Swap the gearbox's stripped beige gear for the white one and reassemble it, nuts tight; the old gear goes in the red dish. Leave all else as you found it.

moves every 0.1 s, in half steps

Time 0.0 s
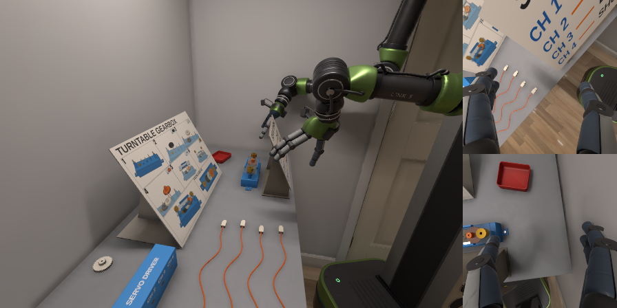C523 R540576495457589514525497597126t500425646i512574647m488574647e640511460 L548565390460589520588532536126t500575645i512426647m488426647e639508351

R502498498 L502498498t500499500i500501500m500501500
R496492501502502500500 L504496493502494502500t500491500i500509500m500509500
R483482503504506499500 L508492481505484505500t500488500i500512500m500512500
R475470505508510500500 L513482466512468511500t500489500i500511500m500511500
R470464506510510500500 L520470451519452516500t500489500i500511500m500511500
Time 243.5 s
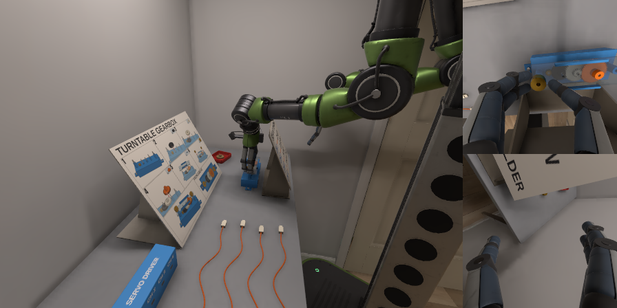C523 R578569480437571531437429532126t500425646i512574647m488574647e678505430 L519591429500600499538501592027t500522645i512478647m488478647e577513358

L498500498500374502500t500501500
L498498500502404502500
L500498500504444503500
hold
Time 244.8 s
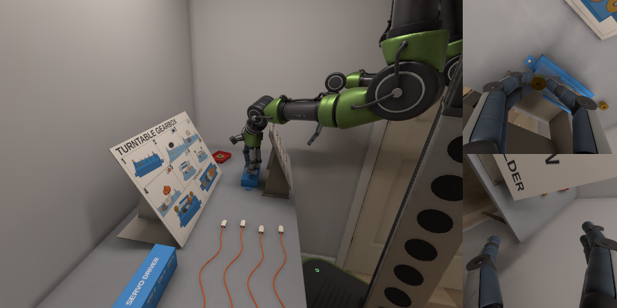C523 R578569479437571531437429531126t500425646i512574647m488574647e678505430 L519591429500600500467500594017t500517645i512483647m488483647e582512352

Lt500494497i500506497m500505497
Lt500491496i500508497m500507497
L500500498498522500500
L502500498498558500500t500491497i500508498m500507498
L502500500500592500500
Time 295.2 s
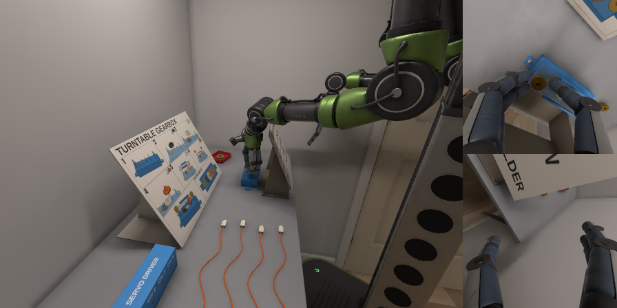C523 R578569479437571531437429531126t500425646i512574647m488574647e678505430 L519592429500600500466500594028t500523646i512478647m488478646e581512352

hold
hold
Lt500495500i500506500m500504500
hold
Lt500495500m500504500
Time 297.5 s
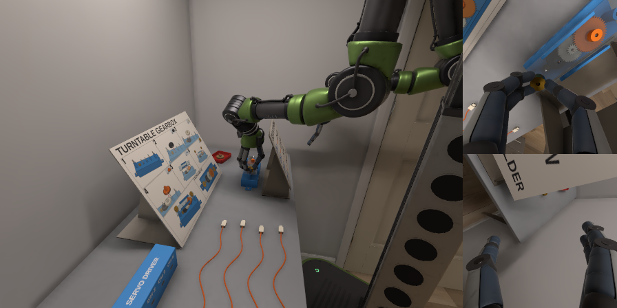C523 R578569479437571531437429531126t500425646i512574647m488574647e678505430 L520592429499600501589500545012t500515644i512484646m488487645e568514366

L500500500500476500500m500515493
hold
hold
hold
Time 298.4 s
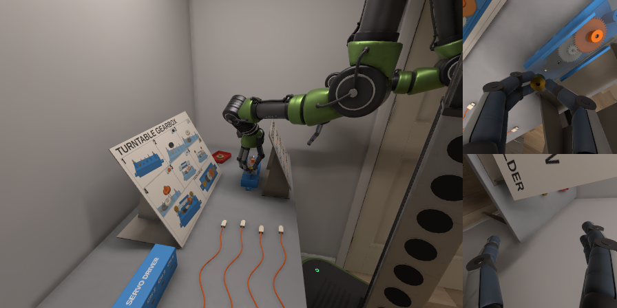C523 R578569480437571531437429532126t500425646i512574647m488574647e678505430 L520592429499600500585500553015t500516645i512483646m488485646e569514365

Lt500503500i500497500m500497500
Lt500505500i500495500m500495500
Lt500508500i500493500m500492500
Lm500492501
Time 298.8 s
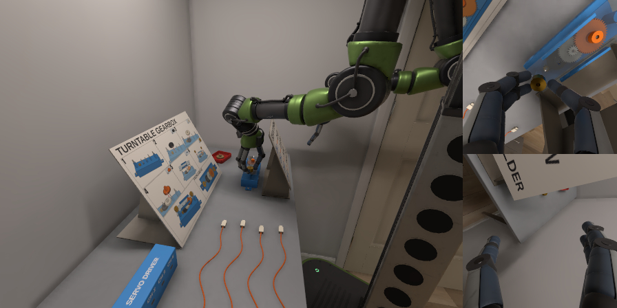C523 R578569480437571531436429532126t500425646i512574647m488574647e678505430 L520592429499600500584500554027t500522645i512477646m488479646e569514365

Lt500504501i500497500m500495501
Lt500502501
L502496498
L502488498
L500476500
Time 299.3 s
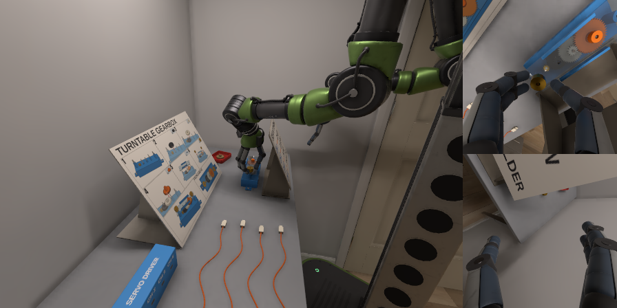C523 R578569480437571531437429532126t500425646i512574647m488574647e678505430 L520592429499600500584500554033t500525646i512475647m488475647e569514365

L500464502502500500500
L496456509506498501500
L489456526518496502500
L480460549531490500500
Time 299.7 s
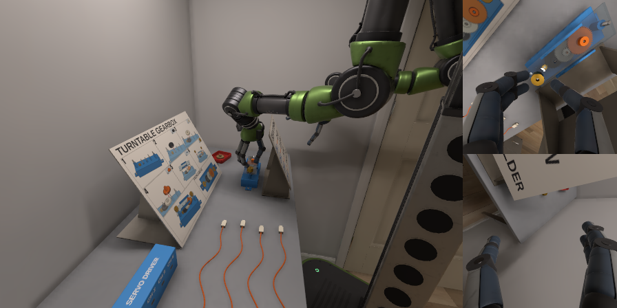C523 R578569480437571531437429532126t500425646i512574647m488574647e678505430 L519586430499600503584499554033t500526646i512475647m488475647e570514364

L476470579541480498500
L477478606545470497500
L485490624540462494500
L498498634531456490500
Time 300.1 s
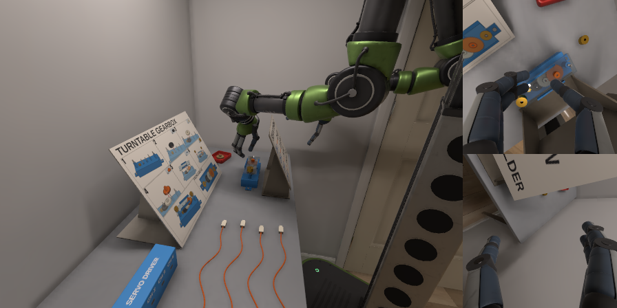C523 R578569479437571531437429531126t500425646i512574647m488574647e678505430 L515581447498596527575483564033t500526646i512475647m488475647e568514366

L515508638515452487500
L528518636497448485500
L541532631481448484500
L547546622468450485500
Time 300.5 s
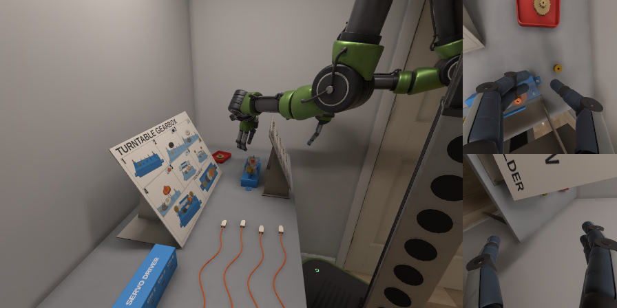C523 R578569480437571531436429532126t500425646i512574647m488574647e678505430 L517583468498595530555476580033t500526646i512475647m488475647e562513374

L548558606462456488500
L543566582461464492500
L532564553468476496500
L521558529478486498500
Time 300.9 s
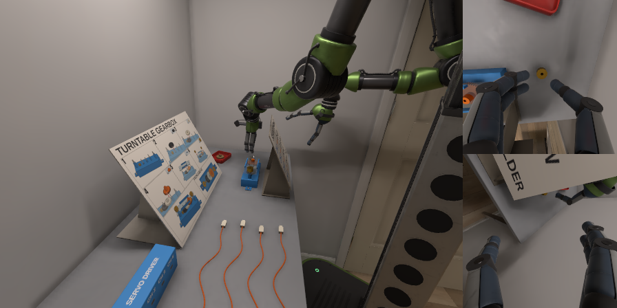C523 R578569480437571531436430532126t500425646i512574647m488574647e678505430 L525595485500600505531495595033t500526646i512475647m488475647e555509393

L510544512
L505532503
L502516498
L503506496500500500500
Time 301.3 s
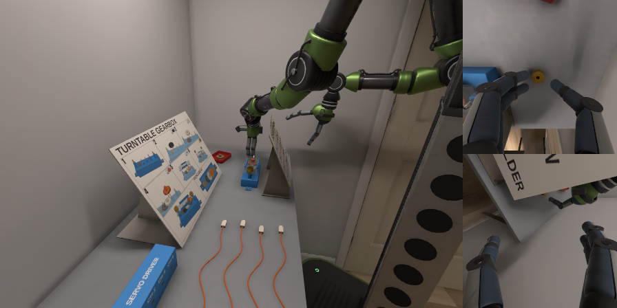C523 R578569480437571531437429532126t500425646i512574647m488574647e679505430 L526601487500600500528500596033t500526646i512475647m488475647e553506400

L500500498
hold
hold
L500514498
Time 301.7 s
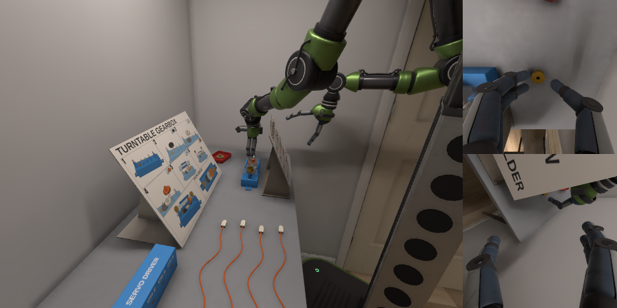C523 R578569480437571531437429532126t500425646i512574647m488574647e679505430 L527602487500600500528500596033t500526646i512475647m488475647e553506400

L500528498
L501534496
L500526498
hold
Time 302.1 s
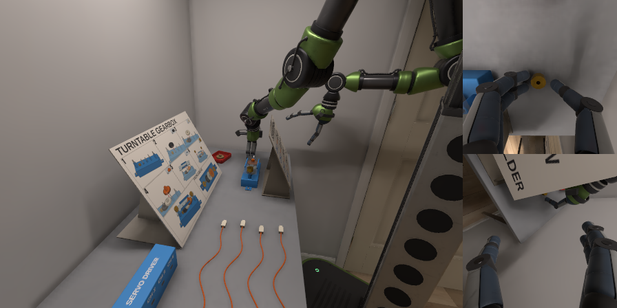C523 R578569480437571531437429532126t500425646i512574647m488574647e679505430 L527606487500600500528500596033t500526646i512475647m488475647e552504404

hold
L500500498
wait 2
Lt500495500i500504500m500504500
Lt500489500i500512500m500512500
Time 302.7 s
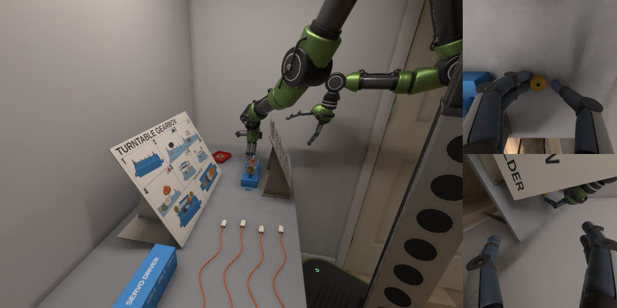C523 R578569480437571531437429532126t500425646i512574647m488574647e679505430 L526607487500600500528500596032t500525646i512476646m488476647e551503405

Lt500496499i500503500m500503500
Lt500497500i500502500m500502500
Lt500499500i500502500m500501500
Lt500493499i500505499m500506499
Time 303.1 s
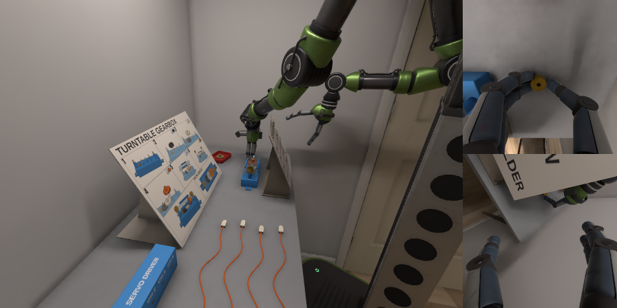C523 R578569480437571531437429532126t500425646i512574647m488574647e679505430 L526607487500600500528500596021t500519645i512481647m488481647e551503405

Lt500489496i500509497m500509497
Lt500487494i500510496m500511496
Lt500488495i500509497
L500496498i500509497m500511496
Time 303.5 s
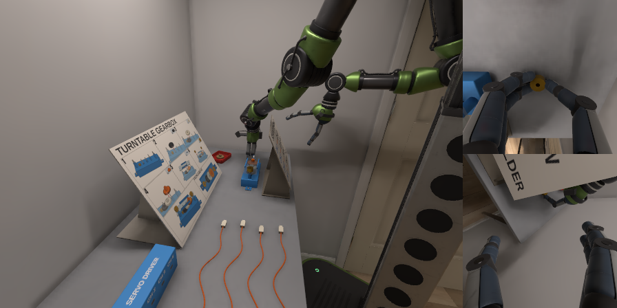C523 R578569480437571531437429532126t500425646i512574647m488574647e679505430 L526607487500600500528500596015t500515644i512484646m488483646e551503405

L500492498
L500490498
L500488498
hold
